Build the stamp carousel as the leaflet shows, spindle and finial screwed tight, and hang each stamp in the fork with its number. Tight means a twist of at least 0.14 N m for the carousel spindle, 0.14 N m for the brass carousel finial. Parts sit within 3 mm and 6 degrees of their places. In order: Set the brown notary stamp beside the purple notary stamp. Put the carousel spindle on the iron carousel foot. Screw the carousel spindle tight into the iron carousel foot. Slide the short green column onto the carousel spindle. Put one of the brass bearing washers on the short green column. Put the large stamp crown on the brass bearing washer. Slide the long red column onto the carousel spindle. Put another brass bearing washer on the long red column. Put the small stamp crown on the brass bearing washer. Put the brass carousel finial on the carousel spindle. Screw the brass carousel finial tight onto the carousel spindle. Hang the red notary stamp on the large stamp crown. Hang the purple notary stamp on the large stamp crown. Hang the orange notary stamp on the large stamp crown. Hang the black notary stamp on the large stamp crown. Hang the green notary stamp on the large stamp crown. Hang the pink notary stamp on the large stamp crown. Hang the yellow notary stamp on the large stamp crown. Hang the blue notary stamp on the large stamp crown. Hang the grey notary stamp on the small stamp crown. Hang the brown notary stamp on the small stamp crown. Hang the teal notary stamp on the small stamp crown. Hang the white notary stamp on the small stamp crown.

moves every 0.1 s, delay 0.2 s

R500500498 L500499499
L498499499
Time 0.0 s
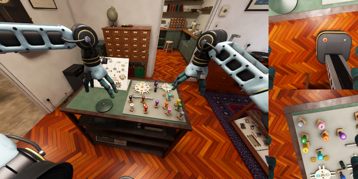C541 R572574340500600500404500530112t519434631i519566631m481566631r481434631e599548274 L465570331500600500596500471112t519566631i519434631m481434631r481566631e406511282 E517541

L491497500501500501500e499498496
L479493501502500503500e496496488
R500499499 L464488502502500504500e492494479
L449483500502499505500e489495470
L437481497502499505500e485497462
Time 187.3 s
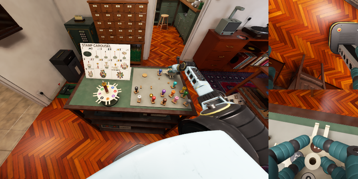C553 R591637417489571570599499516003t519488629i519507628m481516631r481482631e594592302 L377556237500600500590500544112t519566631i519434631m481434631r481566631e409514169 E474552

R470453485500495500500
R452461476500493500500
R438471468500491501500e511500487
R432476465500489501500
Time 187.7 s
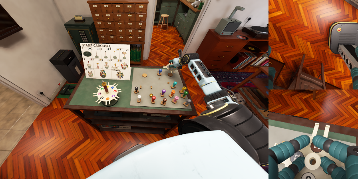C553 R585621414488571570598499518002t519488629i519507628m481516631r481482631e599588300 L377556238500600500590500544112t519566631i519434631m481434631r481566631e409514169 E474552

R429480463500488501500
R428481463499488501500
R428482463499489501500
R428481463499489501500e492504506
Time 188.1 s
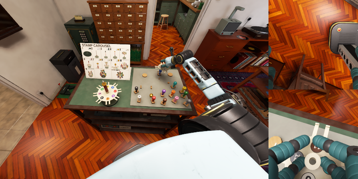C553 R562612403480570568596499530002t519488629i519507628m481516631r481482631e602588296 L377556238500600500590500544112t519566631i519434631m481434631r481566631e409514169 E474552

R428481463500488501500
R428481463500488501500
R428481463500488501500
R428480463500488501500
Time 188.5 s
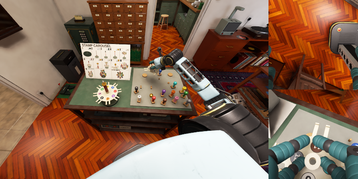C553 R537606391471571565591499541002t519488629i519507628m481516631r481482631e600590298 L377556238500600500590500544112t519566631i519434631m481434631r481566631e409514169 E474552

R428480463499488501500
R428480463499488501500
R428480463500489501500
R429480463500489501500e453504523
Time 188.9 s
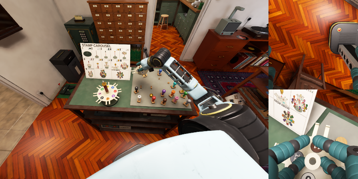C553 R513600378463571560585500553002t519488629i519507628m481516631r481482631e591594303 L377556238500600500590500544112t519566631i519434631m481434631r481566631e409514169 E474552

R429480463500489501500e450501522
R430480463500488500500
R430480463500488500500
R430480463500488501500
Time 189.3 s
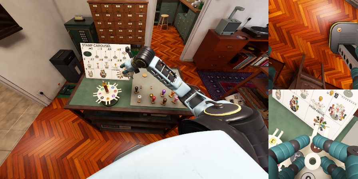C553 R491594367457571556579500562002t519488629i519507628m481516631r481482631e575596311 L377556238500600500590500544112t519566631i519434631m481434631r481566631e409514169 E474552

R431482463500489501500
R436487465500490501500e447491506
R452501474500492501500
R471515484
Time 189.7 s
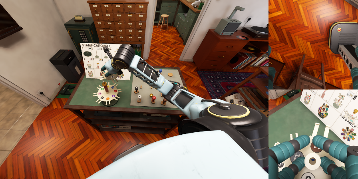C553 R464588353449571549569500572002t519488629i519507628m481516631r481482631e555594316 L377556237500600500590500544112t519566631i519434631m481434631r481566631e409514169 E474552

R488517492500497501500
hold
hold
hold
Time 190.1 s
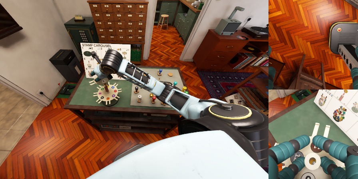C553 R454591348446571546565500576002t519488629i519507628m481516631r481482631e547594316 L377556238500600500590500544112t519566631i519434631m481434631r481566631e410514169 E474552

hold
hold
hold
R503499500
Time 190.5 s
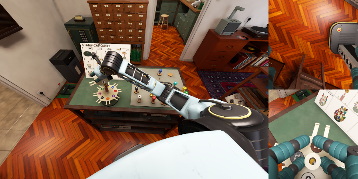C553 R453591348446571546564500577002t519488629i519507628m481516631r481482631e547595315 L377556237500600500590500544112t519566631i519434631m481434631r481566631e410514169 E474552

R504499501
hold
hold
hold
R502502500
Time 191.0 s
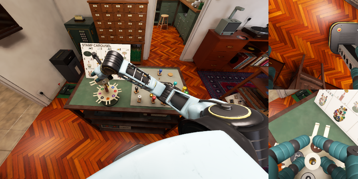C553 R454591348446571546564500577002t519488629i519507628m481516631r481482631e547595315 L377556237500600500590500544112t519566631i519434631m481434631r481566631e409514169 E474552

R502504500
R502507500
R502508499
R501509499
R501510499
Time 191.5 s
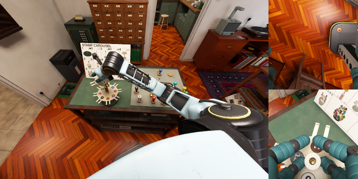C553 R454593348446571546564500577002t519488629i519507628m481516631r481482631e548595315 L377556237500600500590500544112t519566631i519434631m481434631r481566631e409514169 E474552

R501510499
R502510499
R502510499
R502511500
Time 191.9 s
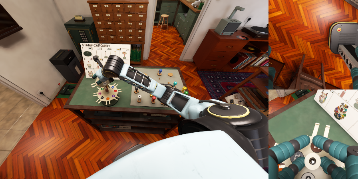C553 R454596348446571546564500577002t519488629i519507628m481516631r481482631e549597314 L377556237500600500590500544112t519566631i519434631m481434631r481566631e409514169 E474552

R502511500
R501510500m500491497
R501506499t500496501i500505502m500495498r500506498
R501503499t500490502i500514503m500504500r500497500
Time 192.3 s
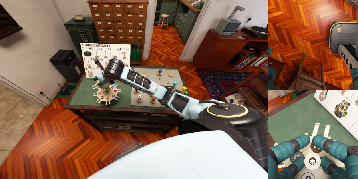C553 R454600348446571546564500577002t519488629i519507628m481516631r481482631e550598313 L377556237500600500590500544112t519566631i519434631m481434631r481566631e409514169 E474552

Rt500485502i500520503m500511500r500491500
Rm500511500r500490500
Rm500510500r500491500
Rr500493500
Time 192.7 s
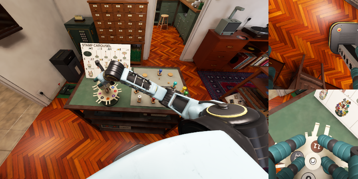C553 R454602348446571546564500577021t519480631i519517630m481519631r481480631e551599312 L377556237500600500590500544112t519566631i519434631m481434631r481566631e409514169 E474552

Rm500504500r500495500
hold
hold
Rr500499500
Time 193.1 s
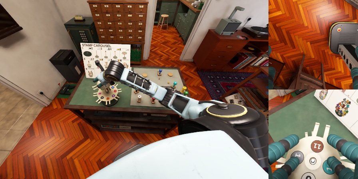C553 R454602348446571546564500577037t519473631i519527631m481528631r481471631e551599312 L377556238500600500590500544112t519566631i519434631m481434631r481566631e409514169 E474552

Rm500500501r500501500
hold
Rm500499500
Rr500502500
R505497497m500498500
R511493492r500502500
R519487488500501500500t500498500i500502500m500499500r500501500e512498502
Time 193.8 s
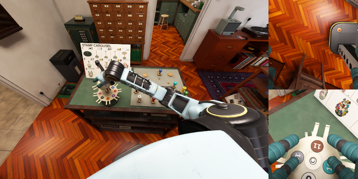C553 R454602348446571546564500577038t519473631i519527631m481529631r481470631e551599312 L377556238500600500590500544112t519566631i519434631m481434631r481566631e409514169 E474552

R527483485500502499500
R539483489498504498500t500499500m500501500
R554487498496509496500
R567493507494513494500
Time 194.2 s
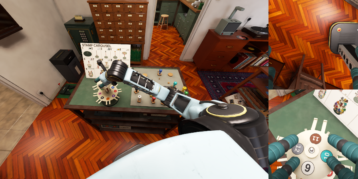C553 R459599345446571546565500576040t519472631i519528631m481528631r481472631e554599312 L377556237500600500590500544112t519566631i519434631m481434631r481566631e410514169 E474552

R575498511493515493500e542495498
R577504512492515492500e546494494
R578510512492516492500e549494489
R576516511492516493500e551494482
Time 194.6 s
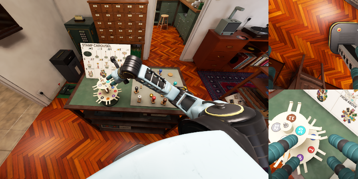C553 R479596346456576548574501568041t519472631i519529631m481528631r481472631e566599312 L377556238500600500590500544112t519566631i519434631m481434631r481566631e409514169 E474552

R575523510492516494500
R573528510492515494500
R571534509492515494500
R567539509492515495500
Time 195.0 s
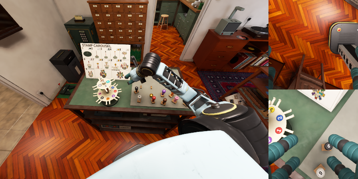C553 R505601350470583547585501553041t519472631i519529631m481528631r481472631e583597306 L377556238500600500590500544112t519566631i519434631m481434631r481566631e409514169 E474552

R562544508492514495500
R551548507494511496500
R536550504496508497500
R521548502498505498500
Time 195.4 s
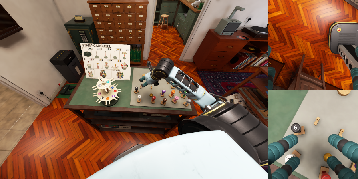C553 R528614353482588543592501538041t519472631i519529631m481528631r481472631e599594294 L377556238500600500590500544112t519566631i519434631m481434631r481566631e409514170 E474552

R510543500e504504486
R504533499e501504491
R502519499
hold
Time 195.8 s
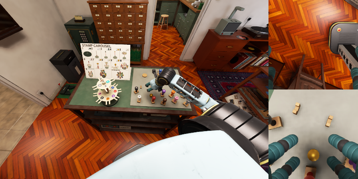C553 R537630355487591540595500532041t519472631i519529631m481528631r481472631e603595286 L377556238500600500590500544112t519566631i519434631m481434631r481566631e409514170 E474552

hold
hold
hold
hold
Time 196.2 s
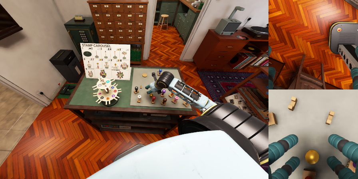C553 R537635355487591541595499532041t519472631i519529631m481528631r481472631e603596284 L377556238500600500590500544112t519566631i519434631m481434631r481566631e409514170 E474552

hold
R499499499
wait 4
R501507499
R501515499499500500500
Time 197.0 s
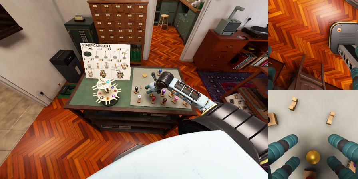C553 R537635354487590541595499532041t519472631i519529631m481528631r481472631e603596284 L377556238500600500590500544112t519566631i519434631m481434631r481566631e409514170 E474552

R500521498
R500523499
R501520499
R501517499
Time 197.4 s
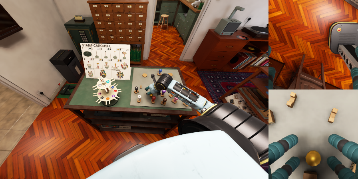C553 R537640354487591540595499532041t519472631i519529631m481528631r481472631e602597284 L377556238500600500590500544112t519566631i519434631m481434631r481566631e409514170 E474552

R501510499
hold
hold
Rt500506500i500495500m500494500r500506500
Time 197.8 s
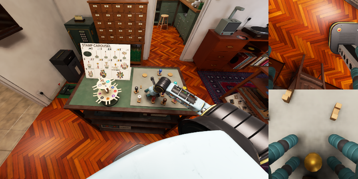C553 R537645354487591540595500532041t519472631i519529631m481528631r481472631e601599282 L377556238500600500590500544112t519566631i519434631m481434631r481566631e409514170 E474552

Rt500512500i500489500m500488500r500512500
Rt500512500i500489500m500488500r500512500
Rt500501500i500498500m500498499r500502500
Rt500503499i500495499m500494498r500506498
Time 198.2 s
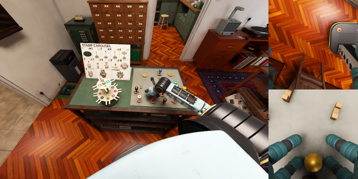C553 R537646354487591540595500532028t519479631i519523631m481522631r481478631e601599282 L377556238500600500590500544112t519566631i519434631m481434631r481566631e409514170 E474552

Rt500504498i500493497m500490496r500510496
hold
Rt500504499i500493498m500489497r500511497
Rr500510497
